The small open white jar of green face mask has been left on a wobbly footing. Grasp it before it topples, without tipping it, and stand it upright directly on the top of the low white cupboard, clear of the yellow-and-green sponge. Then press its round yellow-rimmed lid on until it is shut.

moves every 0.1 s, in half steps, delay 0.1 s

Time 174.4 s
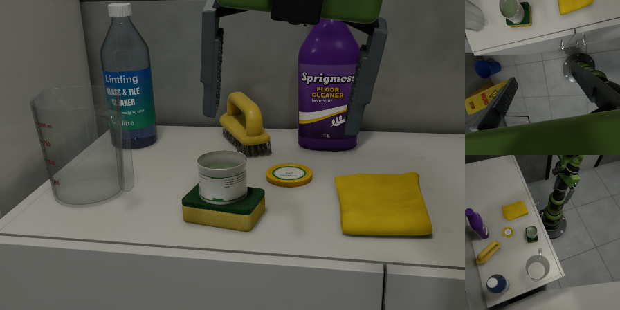C522 R513538358490595529598514488104

hold
R497502514502500500500
R493506538504498498500
R486512569508496495500
R482516593511494493500
R480518609515494491500
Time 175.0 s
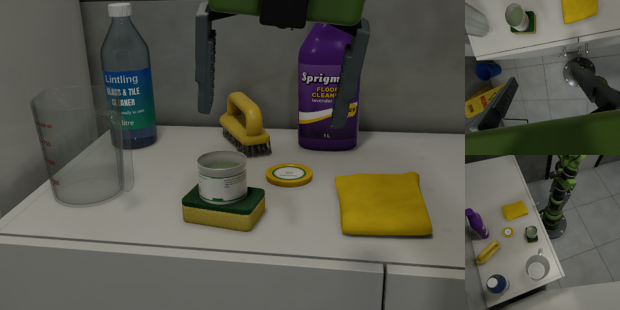C522 R511540370492594533599512491104

R480518615517492491500
R478520616519492492500
R478524615521492492500
R478532613521492492500
R478540609519492492500
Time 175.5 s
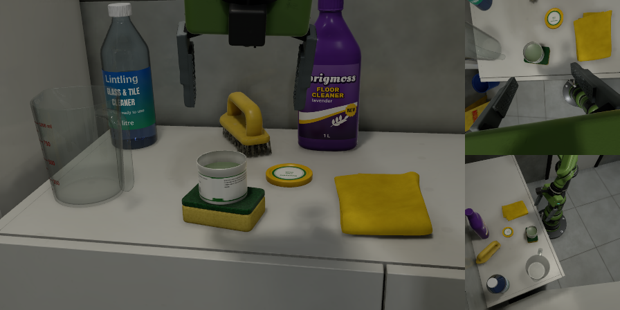C522 R505546398496589546600505499104

R482550595517494491500
R485560575515494493500
R490560547510496497500
R494554528
R497536512
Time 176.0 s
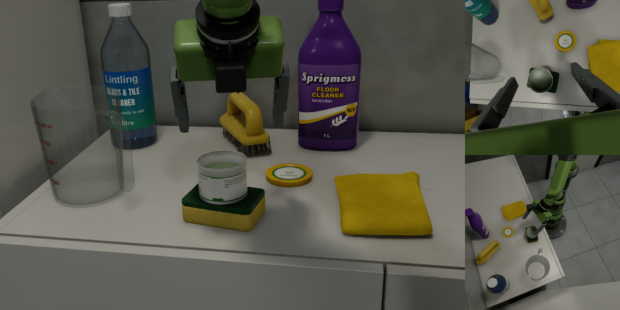C522 R502559414498584554600500503104

R500518504
hold
hold
R498504500500500500493
R492522497
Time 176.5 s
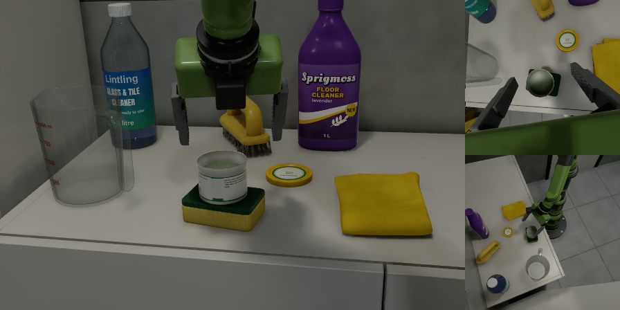C522 R502562415498584554600500503104

R486544495500500500479
R484558495
R486560495500500500486
R492548497
R496536498
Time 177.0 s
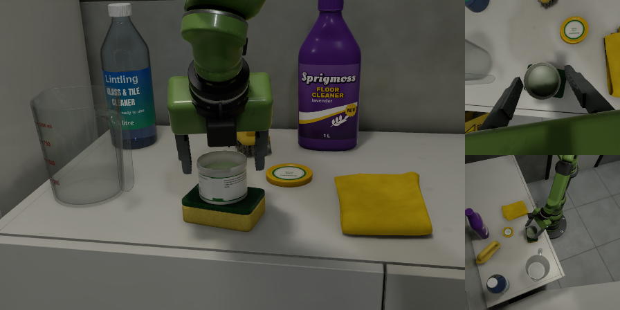C522 R499574414498584554600500503080

R500518500
hold
hold
R500500500500500500477
hold
hold
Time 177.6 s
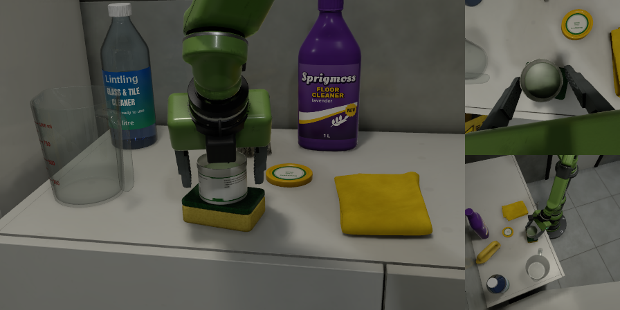C522 R498576414498584554600500503079

hold
hold
hold
R500500500500500500493
R500500500500500500504
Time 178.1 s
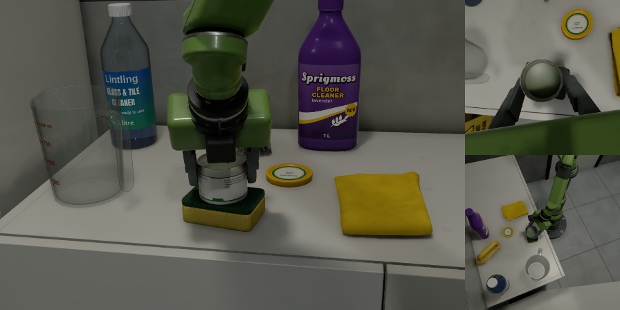C522 R498576414498584554600500503062

hold
hold
hold
hold
R500486500
R500470500
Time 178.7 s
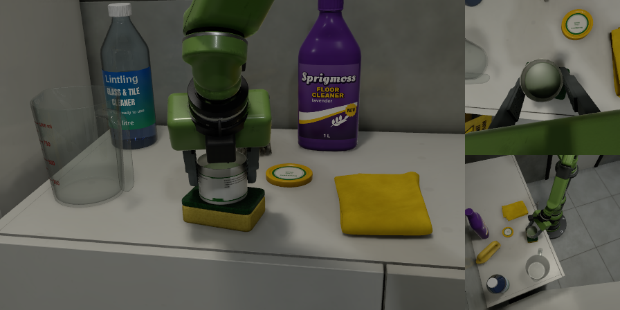C522 R499576414498584554600500503062

R500454500
R500454500
R500468500
hold
hold
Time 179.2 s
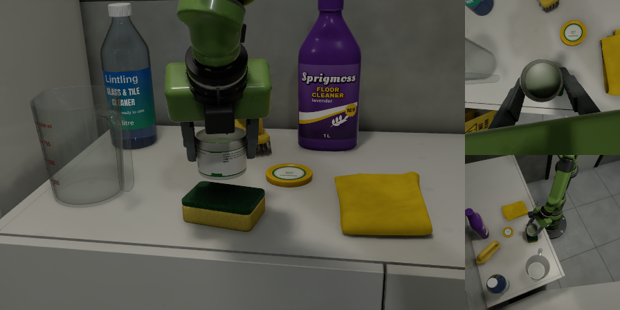C522 R499568414498584554600500503062

hold
R496500518
R495500536
R493500558
R490500571
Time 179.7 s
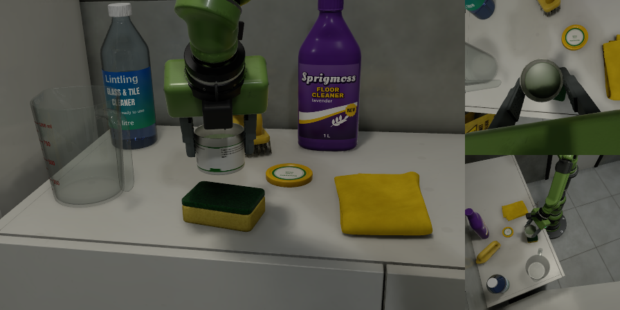C522 R498568420498584554600500503062

R487502583
R486506585
R487520581
R490538569
R492550545
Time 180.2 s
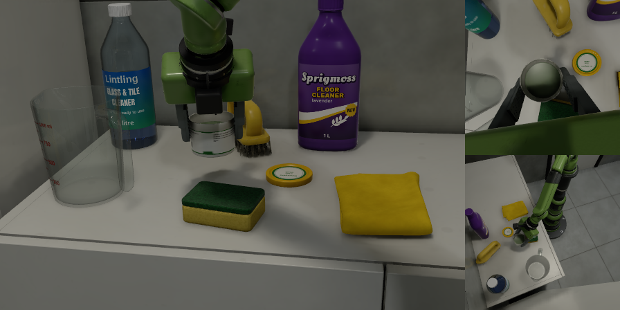C522 R494572439498584554600500503062

R496556526
R497550512
R500542504
R500530500
R500522498
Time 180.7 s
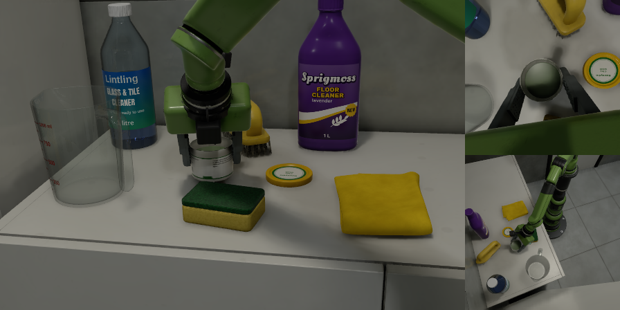C522 R494583443498584554600500503062

hold
hold
R500504500500500500518
R500504500
hold
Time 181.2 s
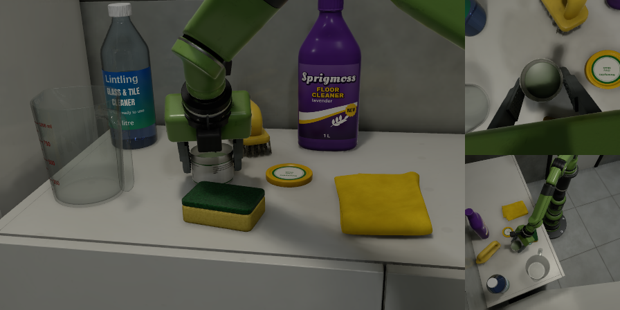C522 R494585443498584554600500503074

hold
R500496500500500500508
R500476500
R502454500
R512430501
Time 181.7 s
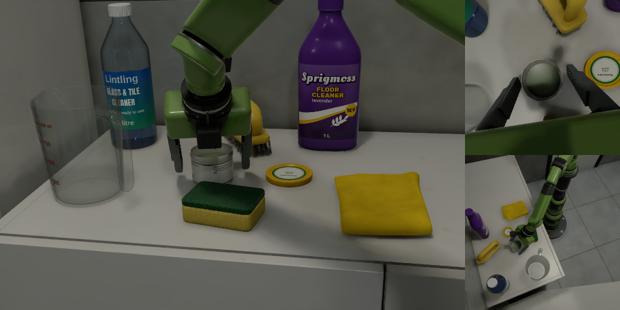C522 R494580443498584555600500503088

R530422501500504500505
R562442499502506500500
R595474498502508498503
R610498500502508498500
R606508499502508500500
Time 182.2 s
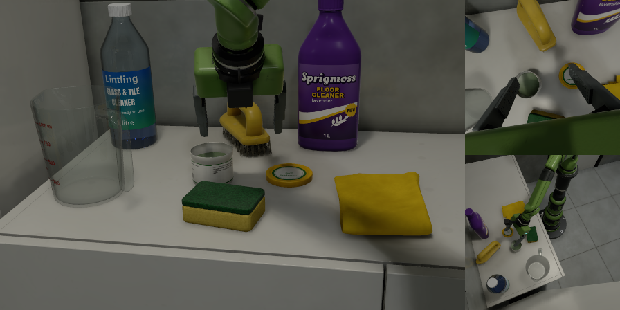C522 R511570443501583556600500499096

R584530499502508500500
R556548499
R528554498
R512544499
R502528500
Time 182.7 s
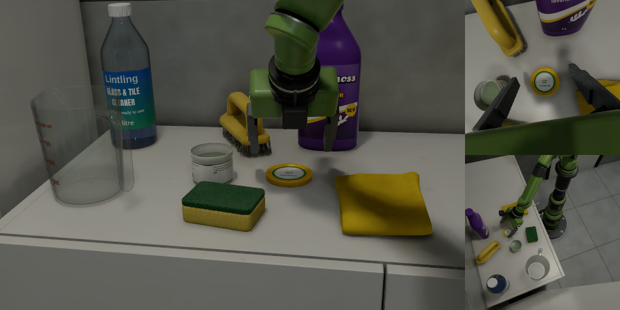C522 R524579443503583556600500495096

hold
hold
hold
R496510498500502500494
R494522495500502500490
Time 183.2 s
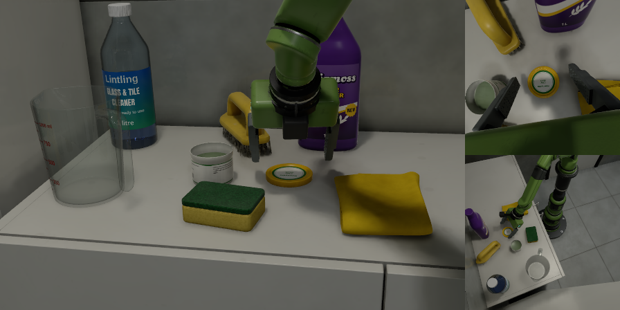C522 R523581443503582557600500495095

R495526493500500500500
R496524496
R498518498
R498514498
hold
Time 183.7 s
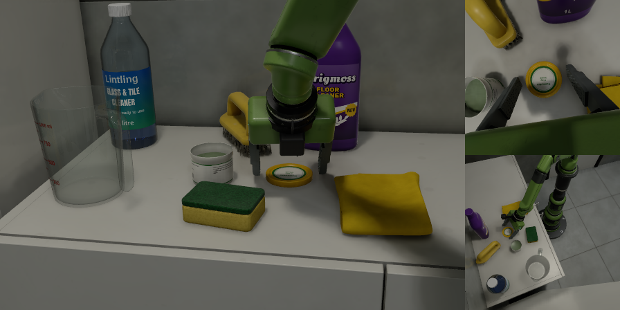C522 R522586442503582557600500495086

R500502500500500500497
hold
R500500500500500500475
R500500500
hold
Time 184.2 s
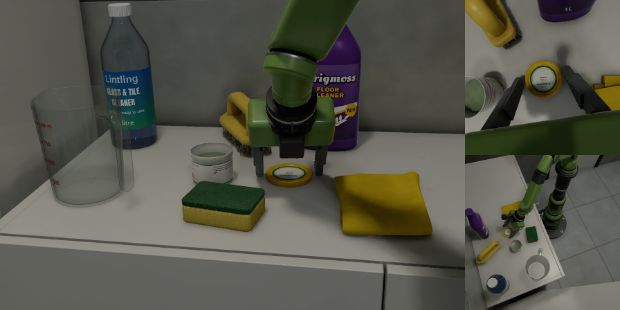C522 R522587442503582557600500495070

hold
hold
hold
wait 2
R500480500
R498456500
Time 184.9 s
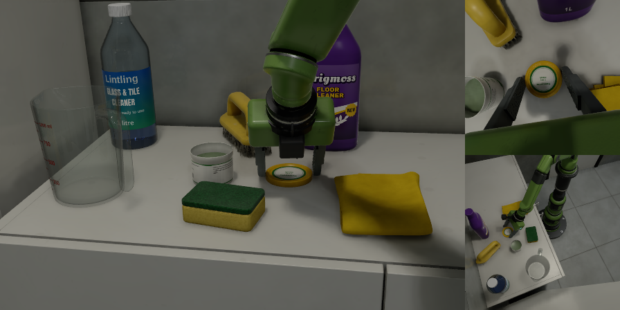C522 R522586442503582557600500495070

R492428501498498500500
R478414502494496499500
R444428503490492501500
R409456504486490501500
R395482505486490499500
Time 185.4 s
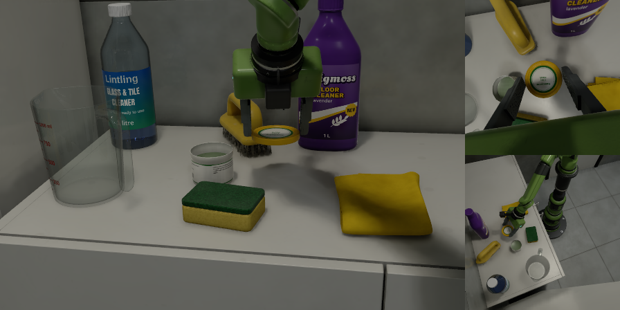C522 R512569443501586551600500499070

R403496506490492499500
R421510503494494501500
R442518503496496502500
R464522503
R482522502
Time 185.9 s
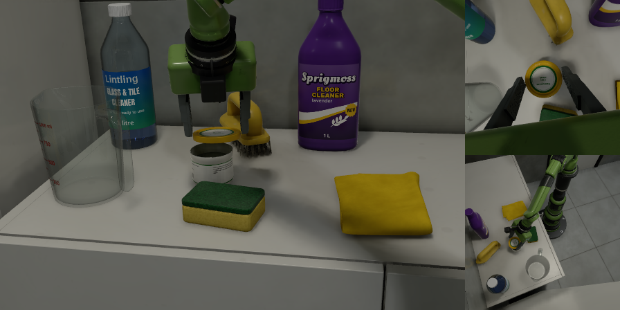C522 R494571443499589546600500503070

R496516502
R500506502
hold
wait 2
R500504500
R500508498
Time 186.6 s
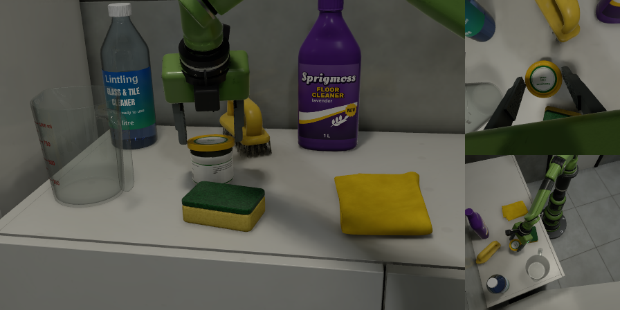C522 R494574444498589546600500503070

R501508494
R501504492
R501502494506500501500
R500504496512500499500
R502506498516502499500
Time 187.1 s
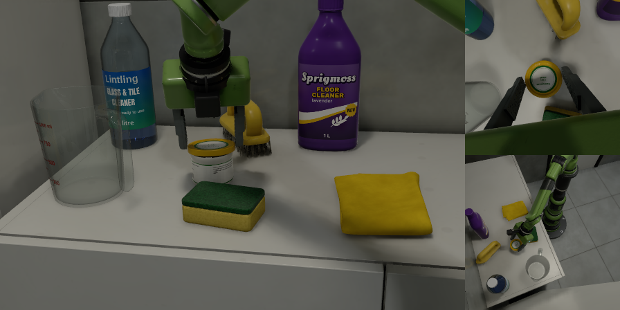C522 R494575442498587550600500503070

R500506498518500500500
R498502498
hold
hold
R500506498
